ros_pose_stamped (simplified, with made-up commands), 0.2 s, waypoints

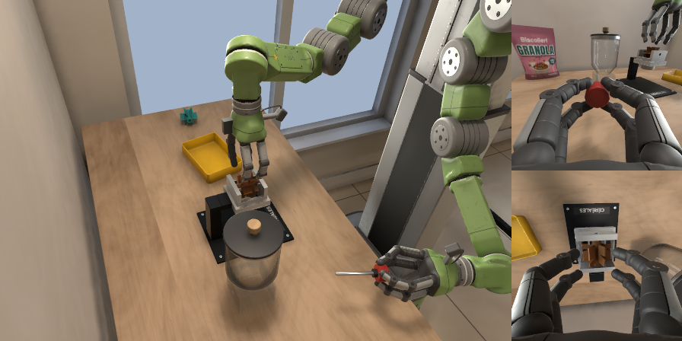R 560 54 961, 0 9 -100, 3 100 9, 46, tips 18 -31 146, 18 31 147, -18 31 146, -18 -31 147. L 389 363 869, 93 -36 0, -36 -93 0, 10, tips 20 13 145, 18 -13 146, -18 -10 145, -18 12 145. Base. Camera 848 670 1559, -34 -67 -66, -91 41 5
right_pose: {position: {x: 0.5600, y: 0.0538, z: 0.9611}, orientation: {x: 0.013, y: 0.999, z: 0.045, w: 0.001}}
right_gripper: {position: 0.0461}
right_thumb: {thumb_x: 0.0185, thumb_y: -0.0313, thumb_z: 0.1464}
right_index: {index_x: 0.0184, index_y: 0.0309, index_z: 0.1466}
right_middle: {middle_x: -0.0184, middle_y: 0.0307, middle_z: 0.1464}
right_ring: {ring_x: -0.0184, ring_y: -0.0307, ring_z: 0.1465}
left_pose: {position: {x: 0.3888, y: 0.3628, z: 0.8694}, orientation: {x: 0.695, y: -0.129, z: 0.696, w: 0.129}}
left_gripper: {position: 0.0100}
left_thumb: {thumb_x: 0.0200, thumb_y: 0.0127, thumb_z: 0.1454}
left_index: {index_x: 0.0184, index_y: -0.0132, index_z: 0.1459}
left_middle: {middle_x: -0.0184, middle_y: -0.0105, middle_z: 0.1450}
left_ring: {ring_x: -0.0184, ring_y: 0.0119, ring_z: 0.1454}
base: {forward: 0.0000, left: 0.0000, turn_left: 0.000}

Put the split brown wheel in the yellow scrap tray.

right_pose: {position: {x: 0.5601, y: 0.0558, z: 0.9431}, orientation: {x: 0.013, y: 0.999, z: 0.044, w: 0.002}}
right_gripper: {position: 0.0451}
right_thumb: {thumb_x: 0.0185, thumb_y: -0.0302, thumb_z: 0.1464}
right_index: {index_x: 0.0184, index_y: 0.0295, index_z: 0.1466}
right_middle: {middle_x: -0.0184, middle_y: 0.0306, middle_z: 0.1465}
right_ring: {ring_x: -0.0184, ring_y: -0.0293, ring_z: 0.1465}
left_pose: {position: {x: 0.3887, y: 0.3630, z: 0.8694}, orientation: {x: 0.694, y: -0.129, z: 0.696, w: 0.129}}
left_gripper: {position: 0.0000}
left_thumb: {thumb_x: 0.0180, thumb_y: -0.0047, thumb_z: 0.1372}
left_index: {index_x: 0.0184, index_y: 0.0149, index_z: 0.1308}
left_middle: {middle_x: -0.0184, middle_y: 0.0147, middle_z: 0.1309}
left_ring: {ring_x: -0.0184, ring_y: -0.0145, ring_z: 0.1313}
base: {forward: 0.0001, left: 0.0001, turn_left: 0.000}
